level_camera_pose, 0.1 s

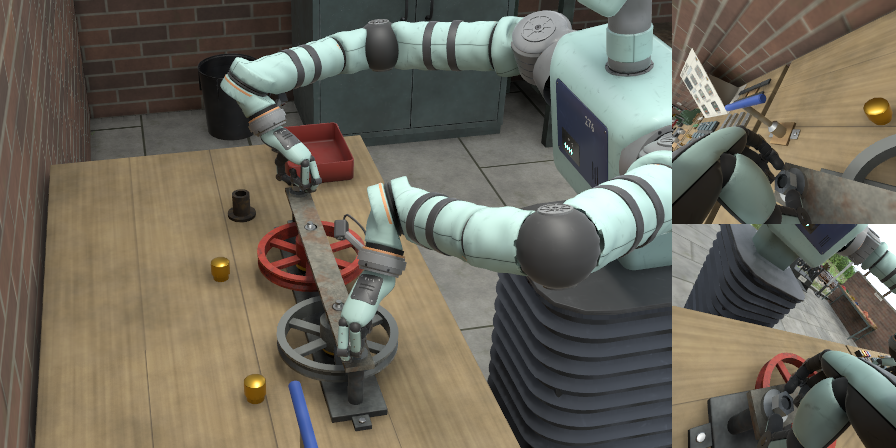R -64 870 1487, 1 100 -1, 75 -1 -66, 16, tips 14 20 90, 14 60 91, 6 37 62. L 30 870 1052, -1 100 1, 38 0 92, 16, tips 14 -20 90, 14 -59 91, 6 -37 62. Base. Camera 970, 0 53 85, 100 0 0
R484718622501600499575499434016t500500500i500500500m500500500 L507717513499600501538500592016t500500500i500500500m500500500 B500500500

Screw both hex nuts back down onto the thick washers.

R484717622500600500577500436016i500501500 L508717513500600500537500593016
